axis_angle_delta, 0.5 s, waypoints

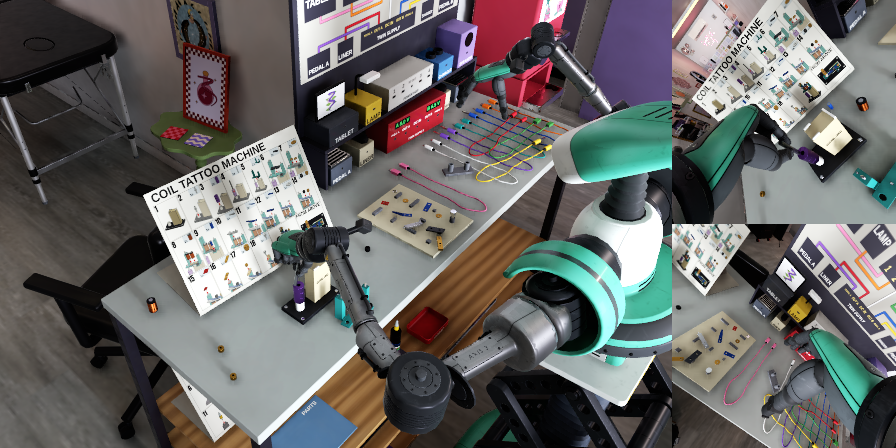R 470 -262 1198, 0 0 -100, 99 17 0, 96, tips 15 -12 123, 21 106 124, 4 106 125, -13 107 122, -28 104 102. L 535 335 1038, 14 2 -99, -96 25 -13, 0, tips 15 -37 124, 17 -55 126, 6 -45 63, -10 -43 56, -22 -42 51. Base. Camera -147 971 1950, 51 -57 -65, -75 -67 0

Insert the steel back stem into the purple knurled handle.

right position: 0.1 0.1 0.0; rotation: 0.27 -0.94 -0.19 0.3
left position: 0.0 0.0 0.4; thumb: 0.2 -1.1 -0.4; index: 0.1 1.1 -0.5; middle: 0.0 0.1 0.0; ring: 0.0 0.1 0.0; little: 0.0 0.0 0.0
base: 0.0 0.0 0.0
